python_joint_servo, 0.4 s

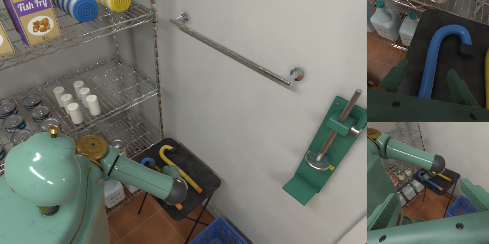R joints 69 47 -28 130 -85 81 -43, 359 -75 1151, -10 91 -40, 99 12 3, 110. L joints 77 -9 134 92 50 31 82, 217 503 637, -55 41 -73, 62 79 -3, 69. Torso joints 260. Camera 429 -278 1826, -5 71 -70, 100 8 1
right.servo_j([1.198, 0.817, -0.487, 2.268, -1.478, 1.421, -0.755])
right.gripper.move(0.110)
left.servo_j([1.345, -0.152, 2.336, 1.600, 0.878, 0.545, 1.440])
left.gripper.move(0.069)
torso.move(0.260)

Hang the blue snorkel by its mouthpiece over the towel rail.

right.servo_j([1.197, 0.817, -0.487, 2.268, -1.478, 1.421, -0.756])
left.servo_j([1.312, -0.174, 2.349, 1.597, 0.932, 0.455, 1.448])
